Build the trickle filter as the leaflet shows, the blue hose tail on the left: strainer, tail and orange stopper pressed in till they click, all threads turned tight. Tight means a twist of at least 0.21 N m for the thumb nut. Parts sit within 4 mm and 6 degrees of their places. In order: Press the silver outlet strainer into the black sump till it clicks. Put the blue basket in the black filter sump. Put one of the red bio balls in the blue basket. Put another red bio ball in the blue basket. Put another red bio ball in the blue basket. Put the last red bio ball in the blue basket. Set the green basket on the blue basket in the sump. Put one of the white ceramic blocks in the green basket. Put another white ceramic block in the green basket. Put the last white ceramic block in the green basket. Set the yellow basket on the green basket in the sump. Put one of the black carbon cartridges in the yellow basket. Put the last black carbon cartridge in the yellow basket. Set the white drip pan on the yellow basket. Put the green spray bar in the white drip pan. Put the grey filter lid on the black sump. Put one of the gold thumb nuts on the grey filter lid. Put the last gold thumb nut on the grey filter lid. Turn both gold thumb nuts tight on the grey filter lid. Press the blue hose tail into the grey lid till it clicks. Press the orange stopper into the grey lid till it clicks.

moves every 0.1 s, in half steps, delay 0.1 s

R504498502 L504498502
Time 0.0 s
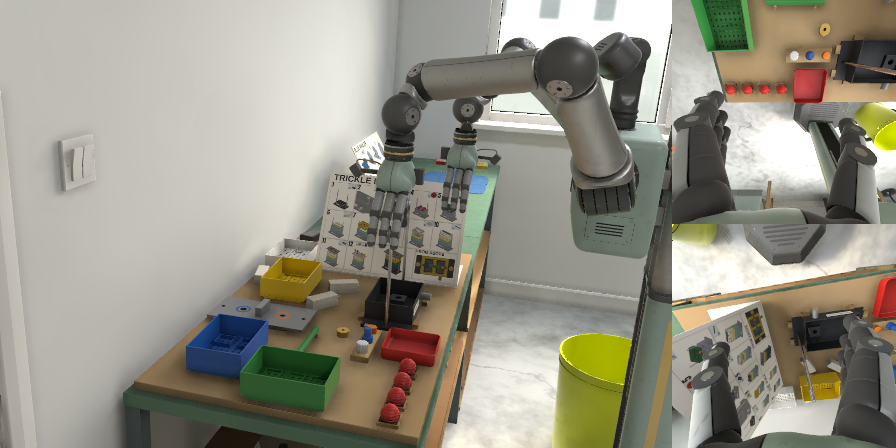C517 R589608678500600499464499407126t500425645i523574647m500574647r477574647e635520737 L539601580501600500536500593126t500576645i523426647m500426647r477426647e602515540

R504494502 L504492502
R502482501e498484499 L504480502e497484503
R502466501e498468499 L504464502e497466503
R504454502e498458499 L504454502e498456505
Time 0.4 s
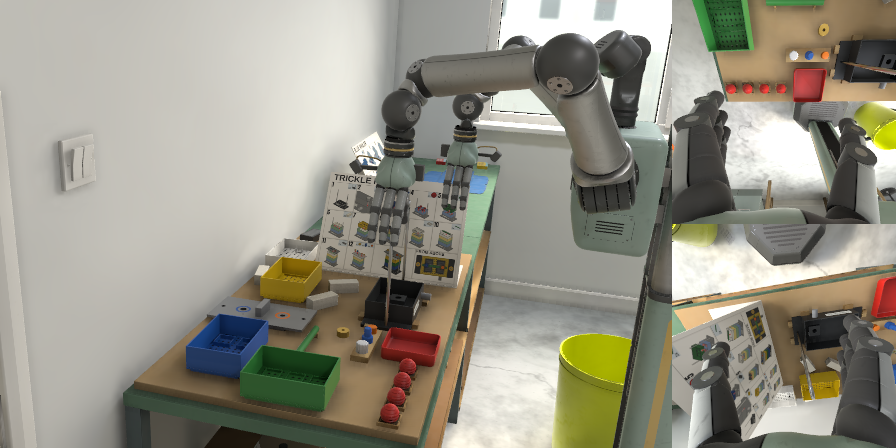C517 R589604678500600499464499407126t500425645i523574647m500574647r477574647e635516737 L539596580501600500536500593126t500576645i523426647m500426647r477426647e603511540

R504448502e501456498 L504448500e499454506
R504450502e501456498 L502448501e498456505
R504458502e498460499 L502458501e494460504
R502458501e498460499 L502458501e496458505
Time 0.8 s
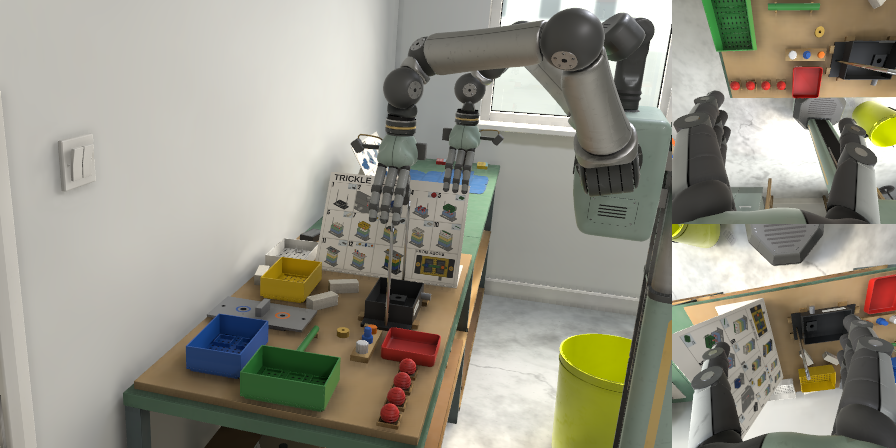C517 R590595678500600499464499407126t500425645i523574647m500574647r477574647e635509737 L539587580501600500536500593126t500576645i523426647m500426647r477426647e603504541

R502460501e496462498 L504460502e497460503
R504458502e498460499 L504456502e497460503
R504464500e496462500 L504462502e493462501
R504476502e493472501 L504476502e492470499
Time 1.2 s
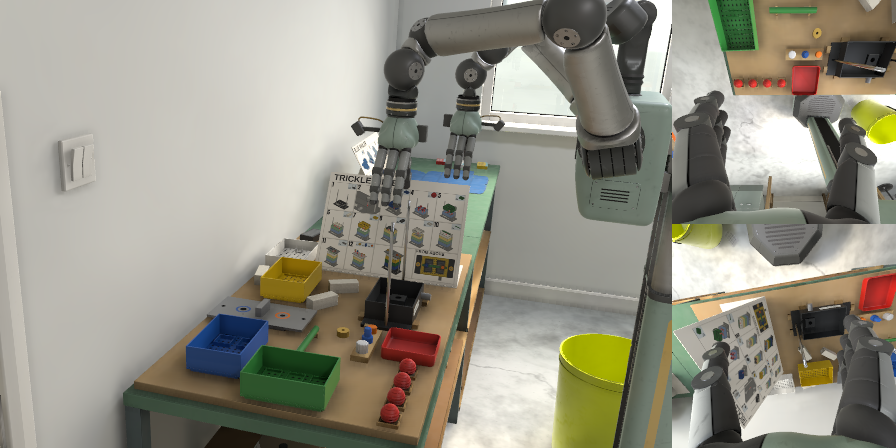C517 R589586678500600499464499407126t500425645i523574647m500574647r477574647e635500737 L539578580501600500536500593126t500576645i523426647m500426647r477426647e603495541

hold
L502498501
hold
hold
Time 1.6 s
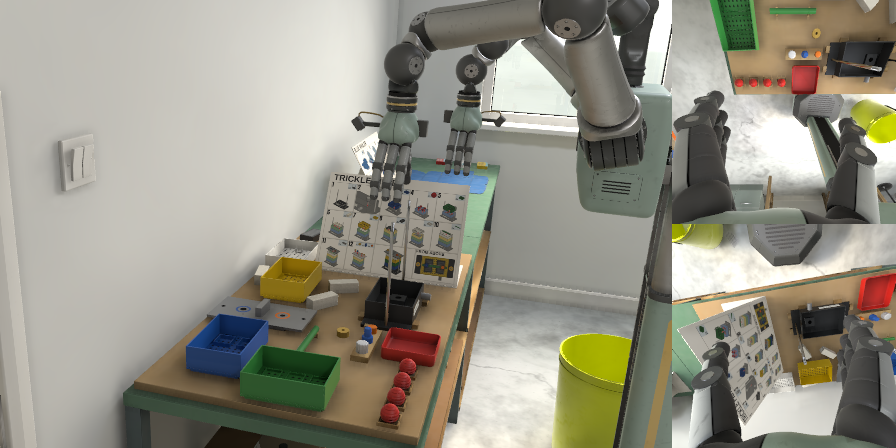C517 R589585678500600499464500407126t500425645i523574647m500574647r477574647e634496738 L539577580501600500536500593126t500576645i523426647m500426647r477426647e602491540

hold
R504498500 B501502501
B506511503
B513523506
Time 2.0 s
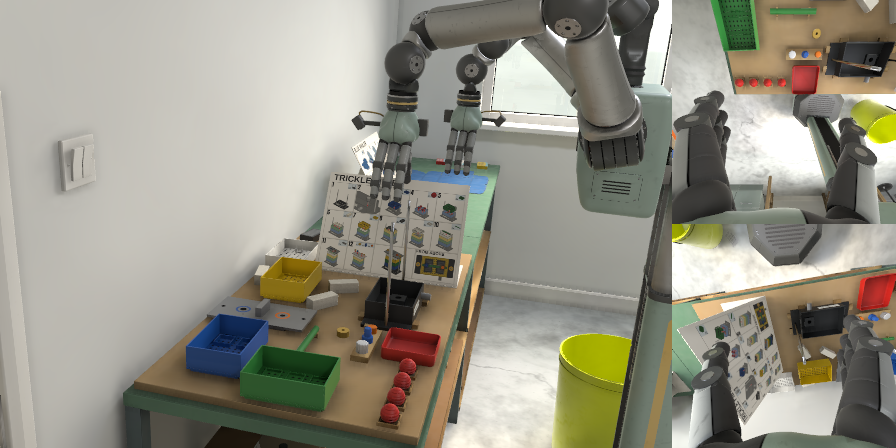C517 R589585677500600499464499407126t500425645i523574647m500574647r477574647e634496737 L539576580501600500536500593126t500576645i523426647m500426647r477426647e602491540

B520535509
B525543511
B528549513
B530553514
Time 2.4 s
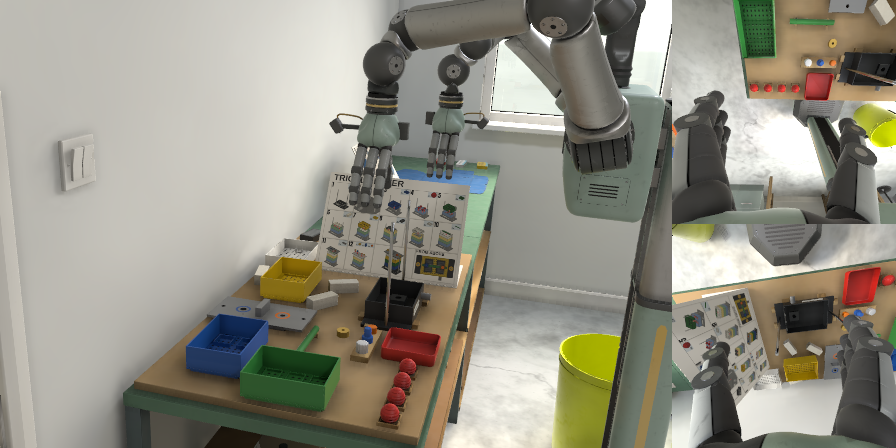C517 R570585660500600499467499406126t500425645i523574647m500574647r477574647e613497721 L523577561501600500533500595126t500576645i523426647m500426647r477426647e588491524

B529552514
B527547513
B522538510
B516529508
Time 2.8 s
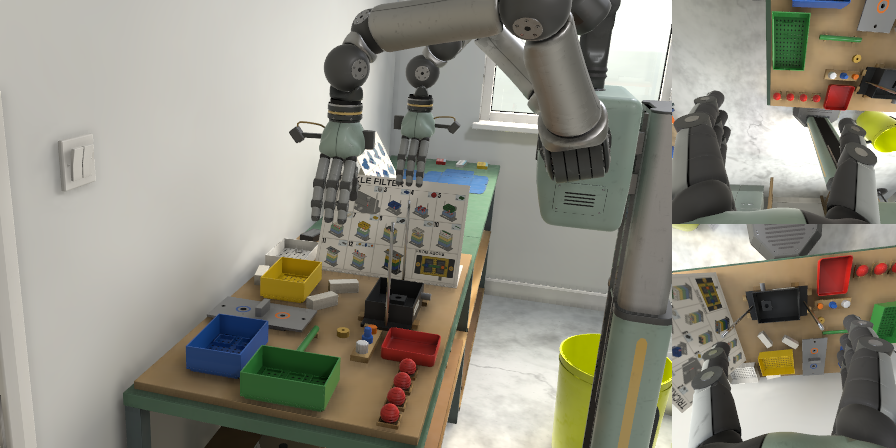C517 R551585640501600500471500404126t500425645i523574647m500574647r477574647e593496704 L508577539501600500529499596126t500576645i523426647m500426647r477426647e575491505

B509516505
hold
hold
hold
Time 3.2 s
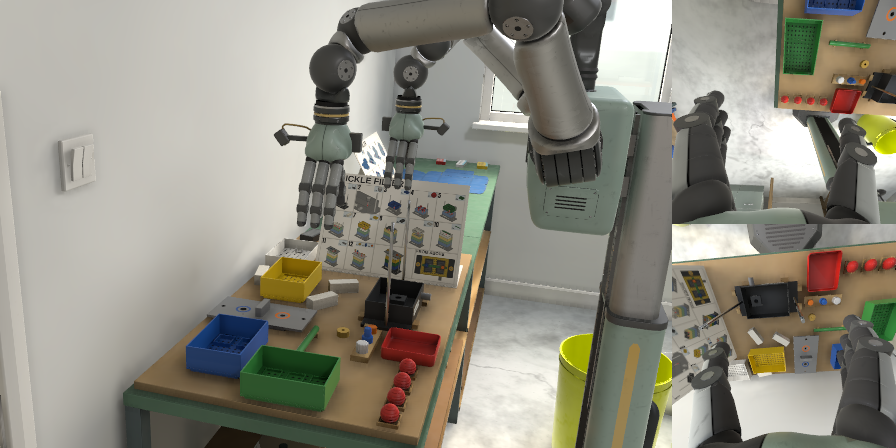C517 R549585637500600499471499404126t500425645i523574647m500574647r477574647e589496701 L506576536501600500528500596126t500576645i523426647m500426647r477426647e573491501

hold
hold
hold
hold
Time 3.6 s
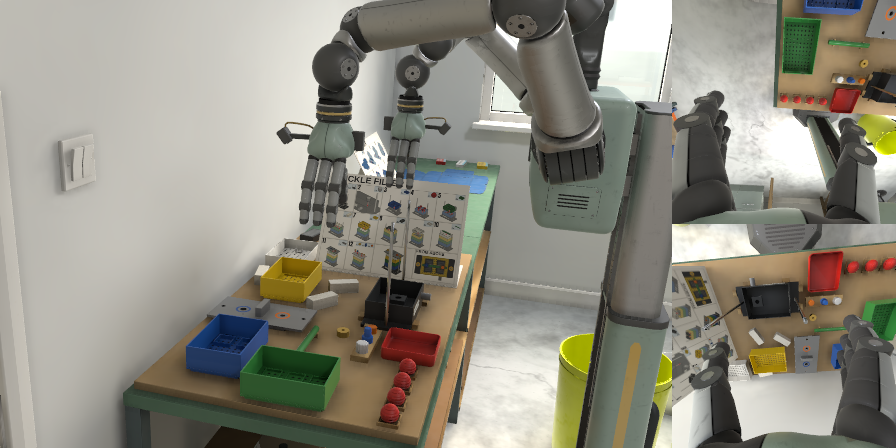C517 R548585637500600499471500404126t500425645i523574647m500574647r477574647e588496700 L506577535501600500528500596126t500576645i523426647m500426647r477426647e573491501

hold
hold
hold
hold
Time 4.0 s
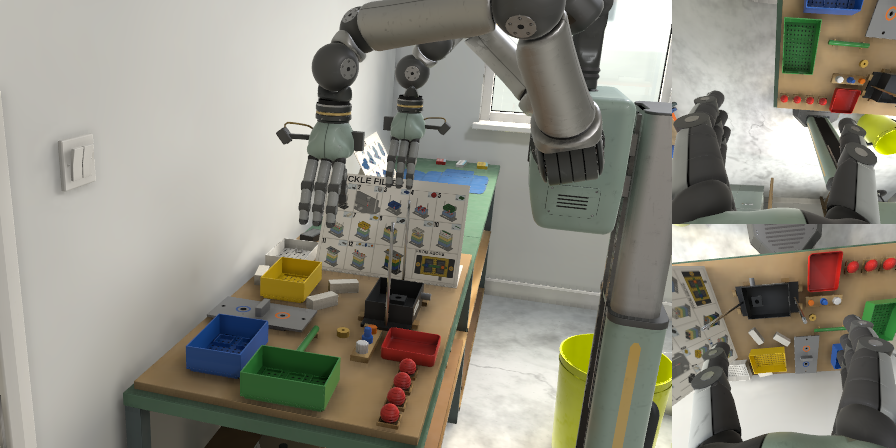C517 R549585637500600499471499404126t500425645i523574647m500574647r477574647e588496700 L506577536501600500528500596126t500576645i523426647m500426647r477426647e573491501

L502500496
L502498495502498501500
L506494492502496501500
L507492488501494503500
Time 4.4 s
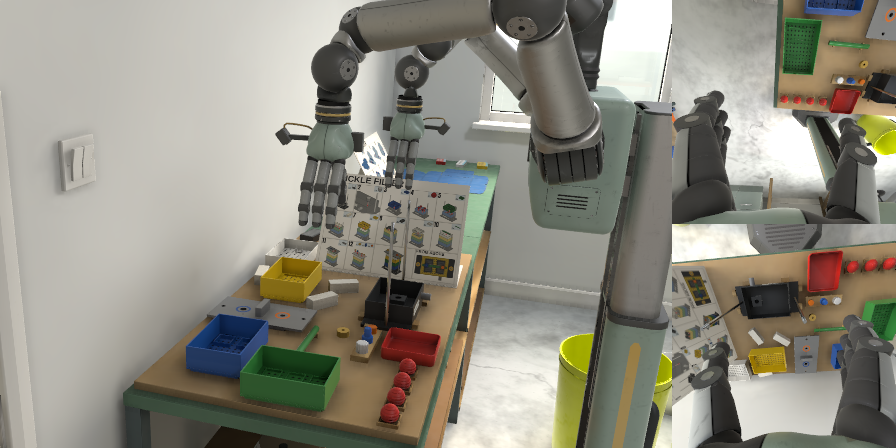C517 R548585637500600499471500404126t500425645i523574647m500574647r477574647e588496700 L506577534501600501527499596126t500576645i523426647m500426647r477426647e573491500

L507492484501492503500
L507492479504490502500e513500490
L508492477505490502500e518500488
L509490474505488504500
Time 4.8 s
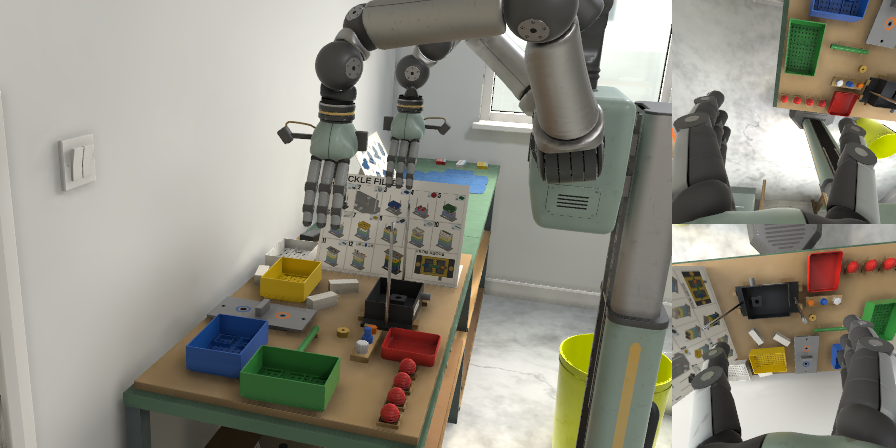C517 R548585637500600499471499404126t500425645i523574647m500574647r477574647e588496700 L507575530499600503520497598126t500576645i523426647m500426647r477426647e577492497

L513492471505488502500
L514492469505486502500e523510477
L514494467507484503500e528510475
L516496468509484504500e530514472
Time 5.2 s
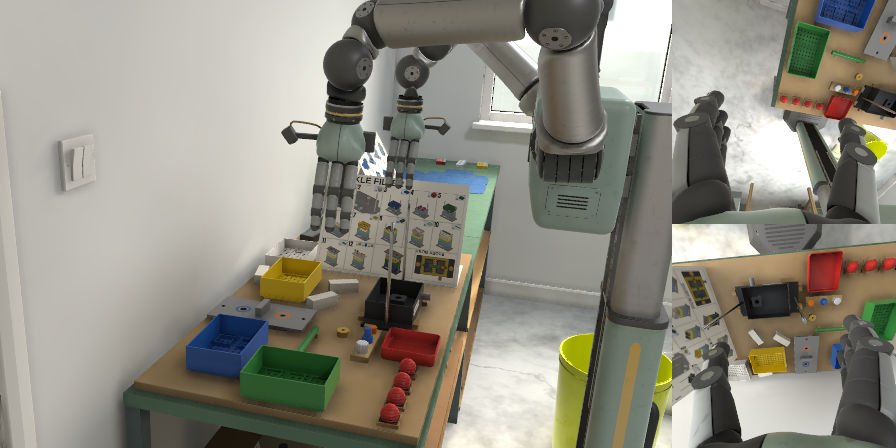C517 R548585637500600499471499404126t500425645i523574647m500574647r477574647e588496700 L509574524496600507511493599126t500576645i523426647m500426647r477426647e582494492

L519500467510484502500e528518471
L521502468511484500500e528522471
L519504471513482501500e529526469
L519508476513482501500e530530467
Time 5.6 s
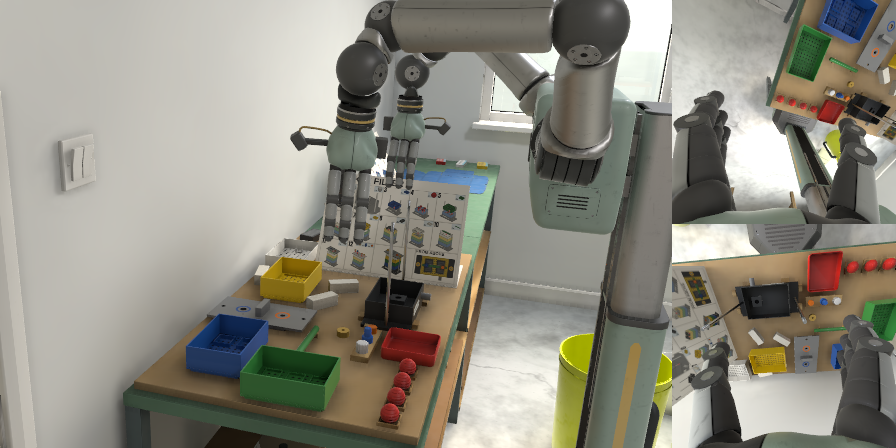C517 R548585637500600499471499404126t500425645i523574647m500574647r477574647e588496700 L512575516493598516497483599126t500576645i523426647m500426647r477426647e591500483

L520512478514484502500e528534466
L521516481515484500500
L521518487518484499500
L519520495519486497500
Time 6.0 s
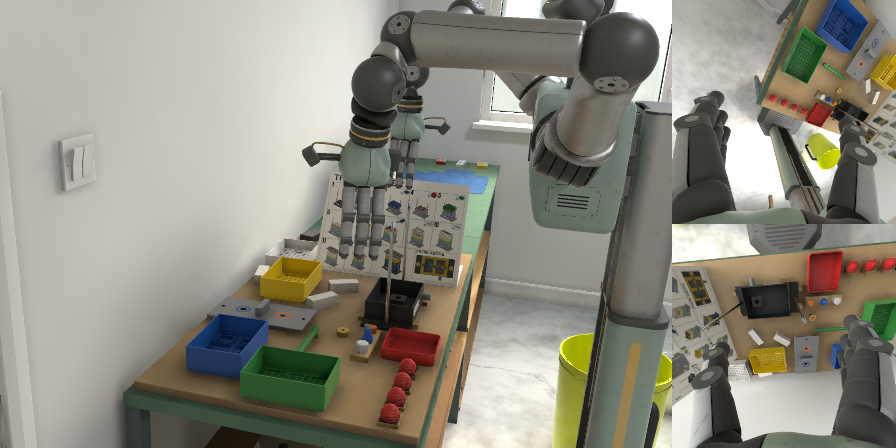C517 R548585637500600499471499404126t500425645i523574647m500574647r477574647e588496700 L516578512490596525487473595126t500576645i523426647m500426647r477426647e596506477

L516522503519488497500
L514524508519490497500e509554474
L513526516519492497500e505560474
L511528524519492495500e501560477
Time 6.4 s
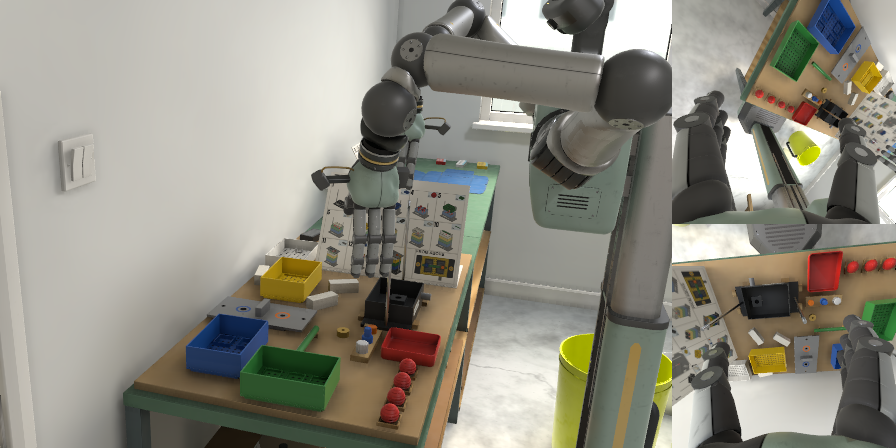C517 R548585637500600499471499404126t500425645i523574647m500574647r477574647e588496700 L519584513489591540477458588126t500576645i523426647m500426647r477426647e601520469

L511526531519494495500e498560480
L507524538519498495500e490562483
L506522546519500495500e483558488
L503520554518502495500e475556491
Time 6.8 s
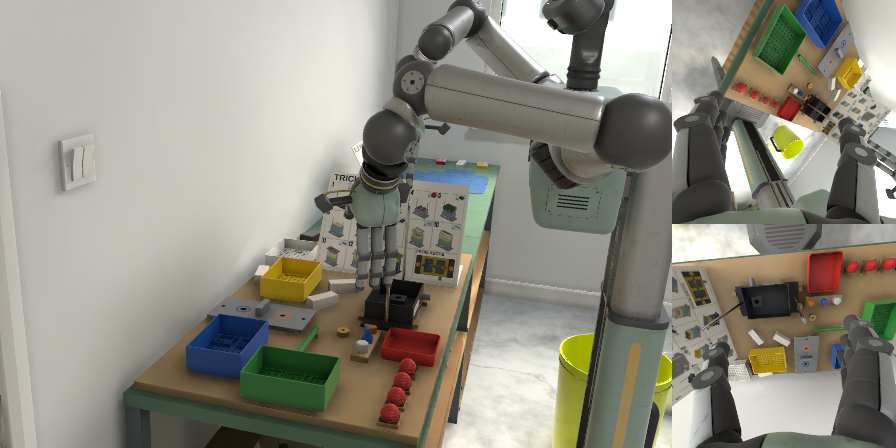C517 R548585637500600499471499404126t500425645i523574647m500574647r477574647e588496700 L520589520491585552473448581126t500576645i523426647m500426647r477426647e601530466

L500516559518504495500e470556494
L501512562516504494500e466552498
L502508564513506495500e464544502
L503504569511510496500e456538505
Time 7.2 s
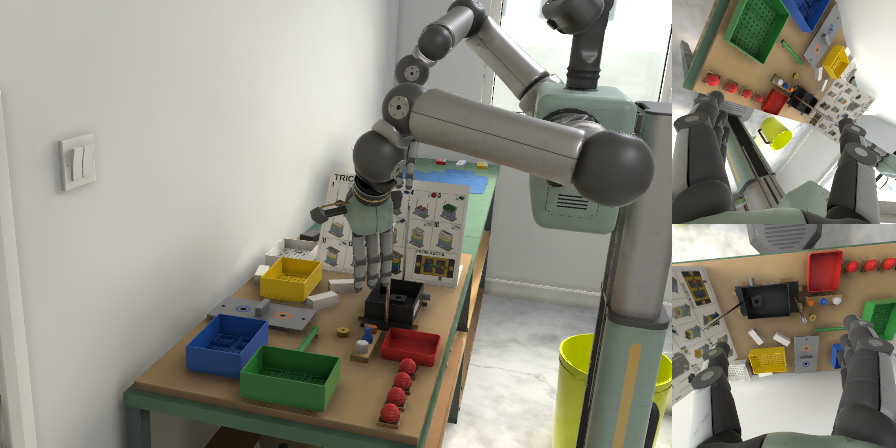C517 R548585637500600499471499404126t500425645i523574647m500574647r477574647e588496700 L520593534497578563473439574126t500576645i523426647m500426647r477426647e594544465

L503500569509510495500e453530508
L503496569508510497500e453524512
L504494565505512498500e452518516
L505492563502512496500
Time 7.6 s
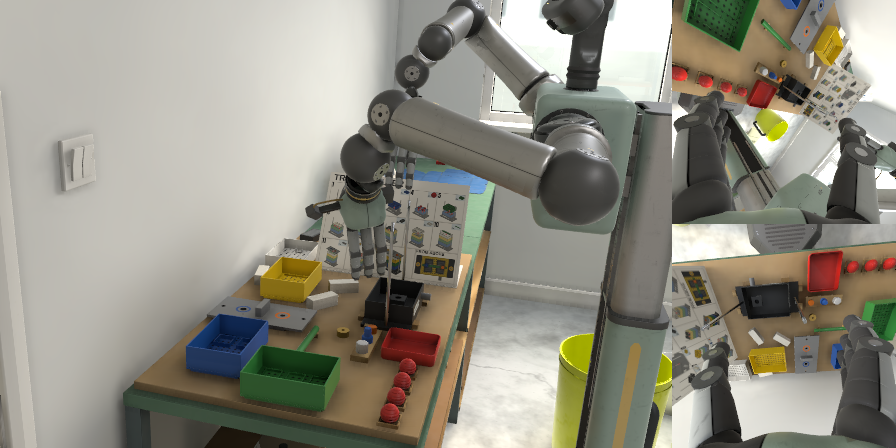C517 R548585637500600499471499404126t500425645i523574647m500574647r477574647e588496700 L520592549504574567478435573126t500576645i523426647m500426647r477426647e584549468

L508492562500512496500
Re497500497 L509492559497512497500e447496523
L510494552492512499500e449488526
L508492547487512499500e447476527
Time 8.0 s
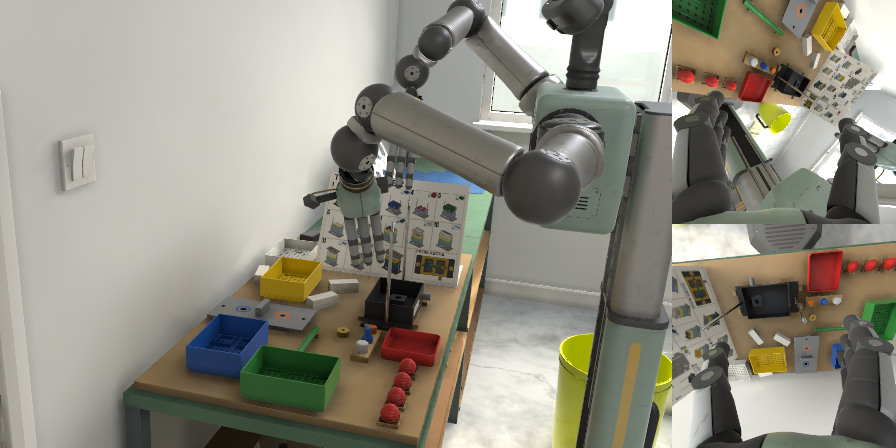C517 R548585637500600499471499404126t500425645i523574647m500574647r477574647e588496700 L521591559511575565482437576126t500576645i523426647m500426647r477426647e576550471

L508498541486510498500e450472529
L506498531486508498500e458470527
L506498522483506499500e463460530
L504496515480504502500e467454531
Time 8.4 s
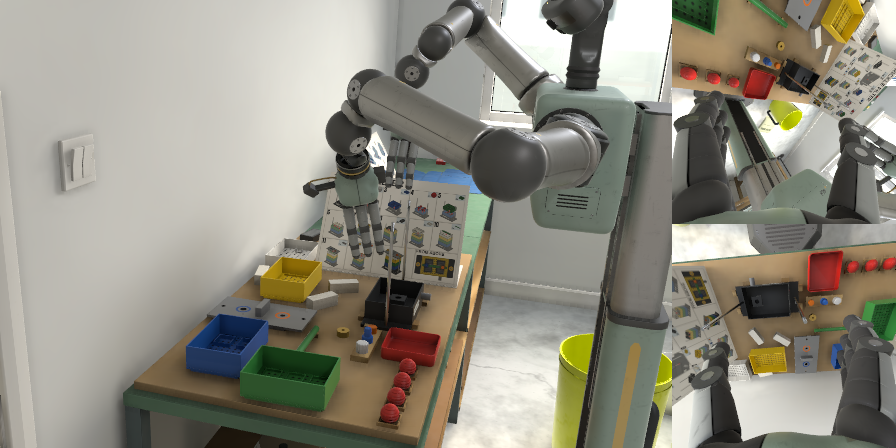C517 R548585637500600499471499404126t500425645i523574647m500574647r477574647e588496700 L522591568517583554487448584126t500576645i523426647m500426647r477426647e564542478

L503494508477504503500e470454528
L501496503477502503500e470456533
L499494497477500503500e478450530
L497492492477498503500e486448527
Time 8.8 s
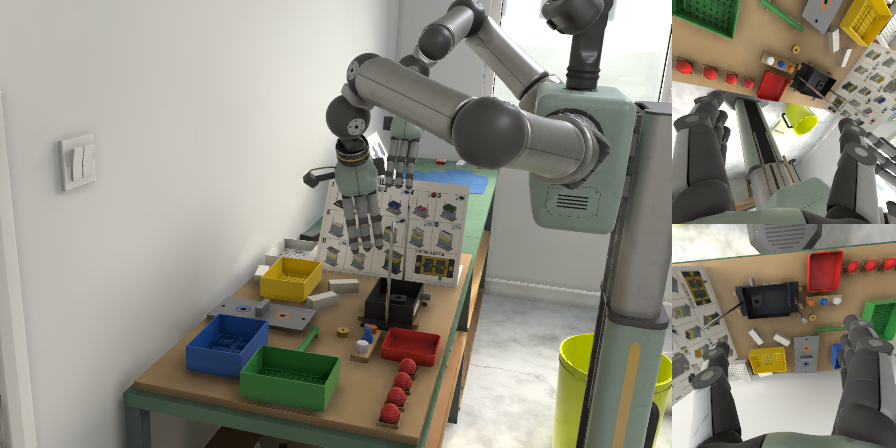C517 R548585637500600499471499404126t500425645i523574647m500574647r477574647e588496700 L522591568517590541489461591126t500576645i523426647m500426647r477426647e559534483

L495490487478496506500e491450526
L495488482478496506500e496450524
L495486481480496506500e499450523
L494484478480494506500e502454520
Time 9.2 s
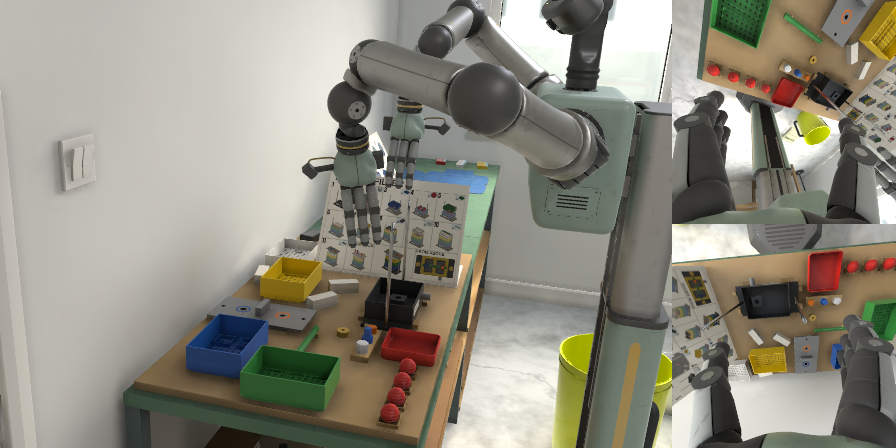C517 R548585637500600499471499404126t500425645i523574647m500574647r477574647e588496700 L520589563512596524487477597126t500576645i523426647m500426647r477426647e558521489

L493484475482494507500e504456521
L493484475482494507500e507458518
L495482476483492508500e507462518
L496482479486492507500e508466517
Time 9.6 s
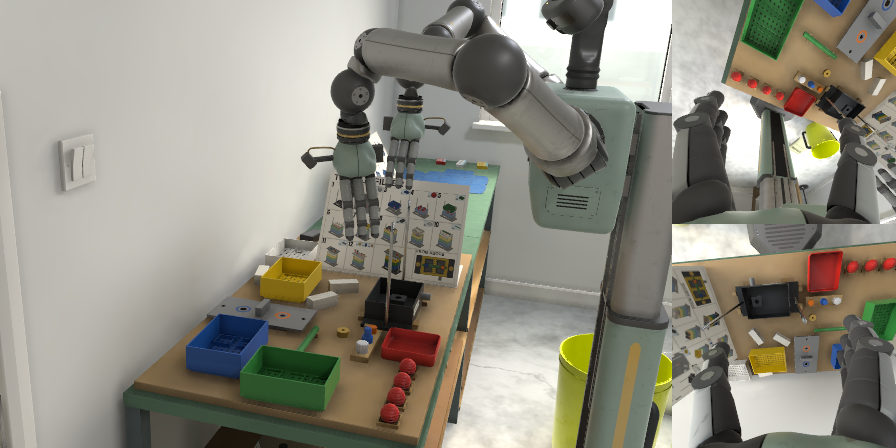C517 R548585637500600499471499404126t500425645i523574647m500574647r477574647e588496700 L518586558507599513484488598126t500576645i523426647m500426647r477426647e559514491

L498484480487494505500e506470516
L497486481489494504500e507474514
L496486483491494505500e508478512
L497488486491496505500e506480511
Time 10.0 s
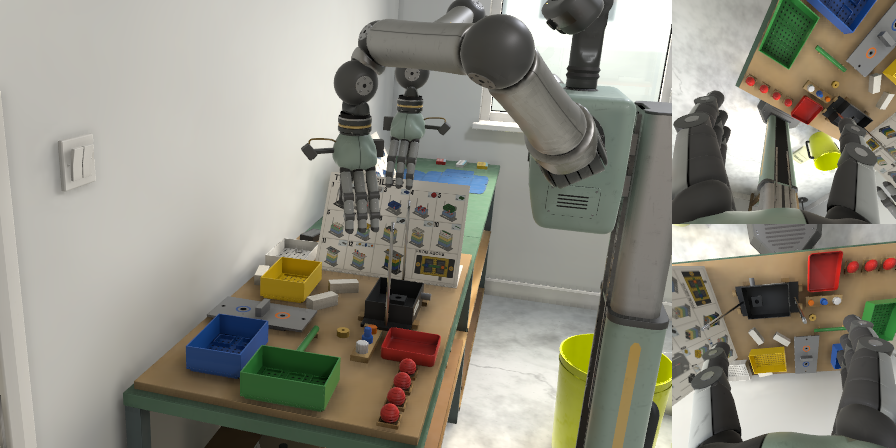C517 R548585637500600499471499404126t500425645i523574647m500574647r477574647e588496700 L516583553502600504479497598126t500576645i523426647m500426647r477426647e563507494

L500490489492498503500e502486510
L503492493495498502500e501490507
L502494496497498501500e500494504
L503496499e498496504
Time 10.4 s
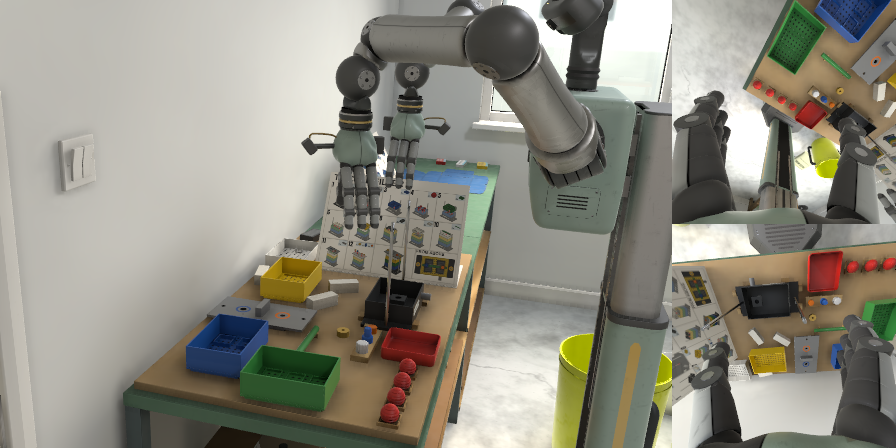C517 R548585637500600499471499404126t500425645i523574647m500574647r477574647e588496700 L516582551500600500477500597126t500576645i523426647m500426647r477426647e563505495

hold
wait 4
L505496502
hold
hold
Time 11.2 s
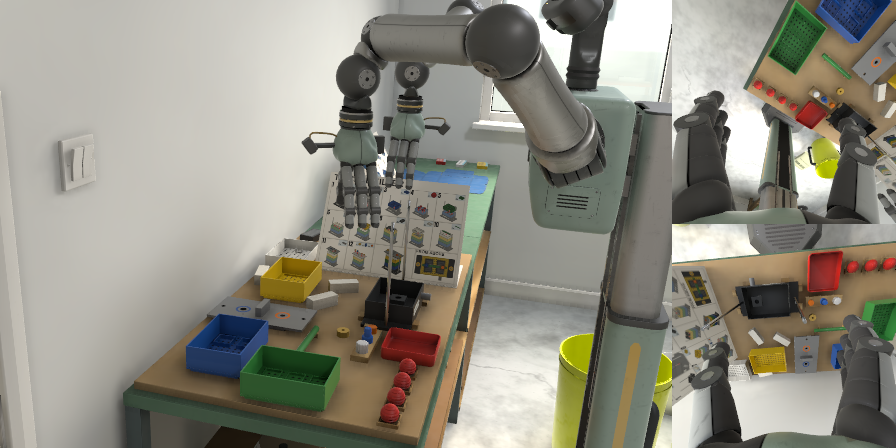C517 R548585637500600499471499404126t500425645i523574647m500574647r477574647e588496700 L516581551500600500477500597126t500576645i523426647m500426647r477426647e564504495

hold
R499502517500498500500t500502500i500498500m500498500r500498500 L505514509t500497500i500503500m500503500r500503500
R495506537500494500500t500506500i500494500m500494500r500494500e518494514 L507532518t500494500i500506500m500506500r500506500
R491512566500490500500t500509500i500491500m500491500r500491500e530490526 L511550529t500491500i500509500m500509500r500509500
R485514589500486500500t500510500i500490500m500490500r500490500e533498540 L514564537t500490500i500510500m500510500r500510500
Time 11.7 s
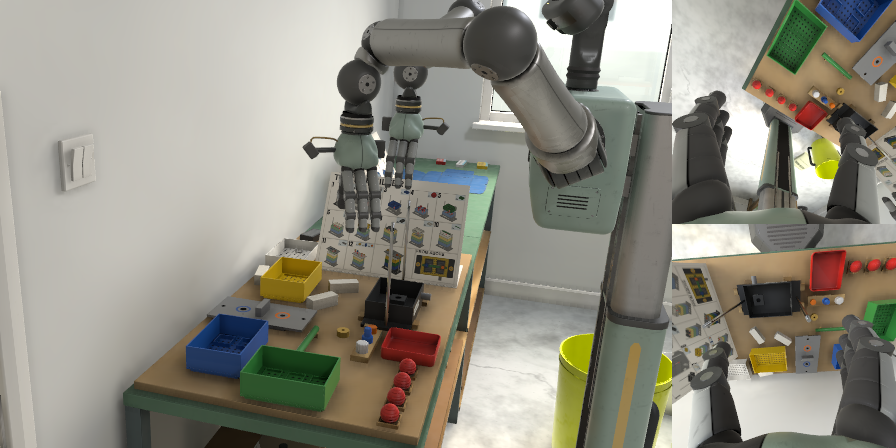C517 R547586642500600500474500403124t500428645i523570647m500570647r477570647e592495704 L517586553500600500477500597123t500572645i523431647m500431647r477431647e561506496

R485516600500484500500t500510500i500490500m500490500r500490500e529510550 L515572541t500490500i500510500m500510500r500510500
R483516604500486500500t500508500i500489500m500489500r500489500e528516547 L513572541t500492500i500511500m500511500r500511500
R480518605500484500500t500507499i500489499m500489499r500489499e527516544 L512572538t500493500i500511500m500511500r500511500
R481518603500484500500t500506499i500489499m500489499r500489499e523516538 L513572536t500494500i500511500m500511500r500511500e458530525
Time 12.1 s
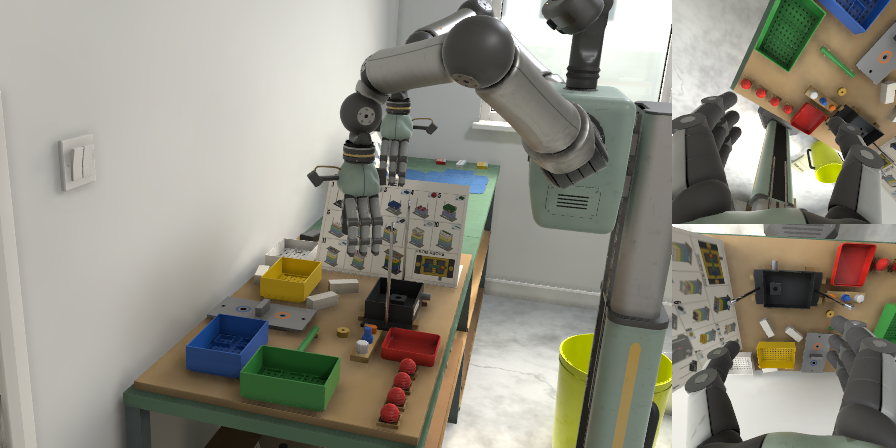C517 R543589661501600499484499401103t500438646i523559647m500559647r477559647e597497712 L519600561500600499477501597103t500562645i523441647m500441647r477441647e555509499

R482516601502484501500t500506500i500489500m500489500r500489500e518524538 L513572536t500494500i500511500m500511500r500511500e454540526
R481516603502484501500t500507499i500489500m500489500r500489500 L514574537t500493500i500511500m500511500r500511500e454540530
R481518603500484500500t500508499i500489500m500489500r500489500 L514572537t500492499i500511500m500511500r500511500e455550528
R479518602500484500500t500510500i500488500m500488500r500488500 L513572536t500491499i500512500m500512500r500512500
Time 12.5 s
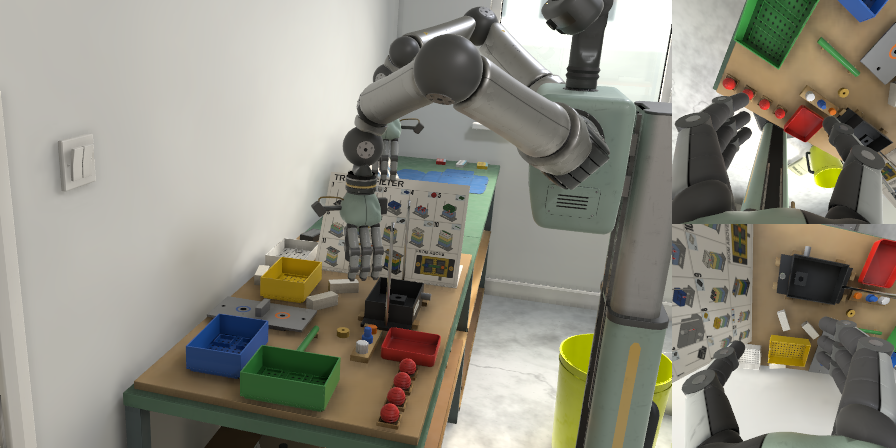C517 R538594687501600499498499400081t500446645i523544646m500544646r477544646e603503722 L521619569500600499477501597081t500555646i523456647m500456647r477456647e543519507

R481518603502484501500t500510500i500488500m500488500r500488500 L513572536t500490500i500512500m500512500r500512500
R481516603502484501500t500510500i500495500m500495500r500495500 L512572538t500490500i500510500m500510500r500510500e460548542
R482516601502484501500t500510500i500495500m500495500r500495500 L512572538t500490500i500505500m500505500r500505500e462560538
R482516592502486501500t500510500i500497500m500497500r500497500 L513572534t500490500i500504500m500504500r500504500
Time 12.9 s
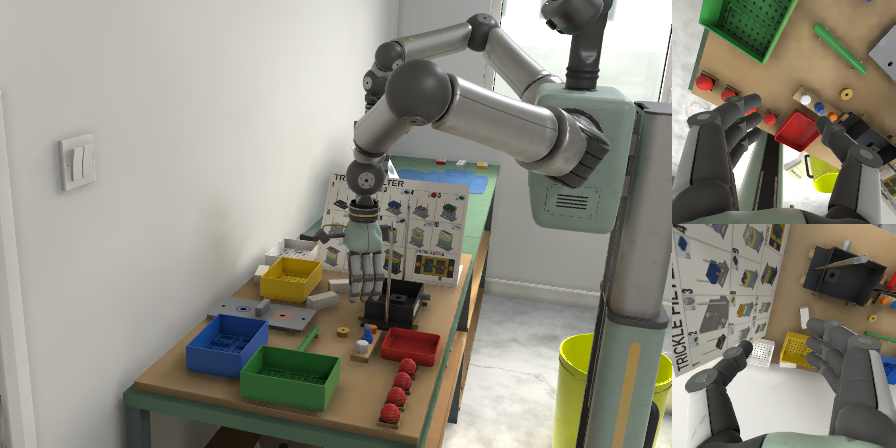C517 R533597707501600499508499400061t500455645i523533646m500533646r477533646e604506725 L523633577500600500477500597061t500546645i523467647m500467647r477467647e537526513

R487512571502490501500t500511500 L513574534t500490500
R493508545502492501500t500504500i500497500m500497500r500497500 L511574535t500499500
R498502519t500517496i500490498m500490498r500490498 L511572535t500490498i500506499m500506499r500506499
Rt500502500i500499500m500499500r500499500 L512570533t500498500i500500499m500500499r500500499
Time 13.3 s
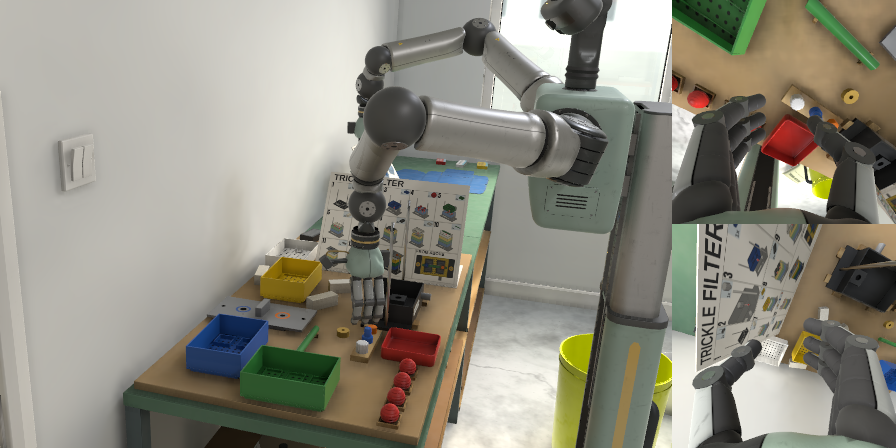C517 R530600723501600500517499401048t500465645i523530647m500530647r477530647e603508726 L525649585500600500477500597048t500536645i523471647m500471647r477471647e530538523

Rt500504500i500499500m500499500r500499500 L510556526t500495500i500499500m500499500r500499500e486556531
Rt500497501i500505501m500505501r500505501 L509540519t500497500e492548518
Rt500498501 L505520509
R503498499
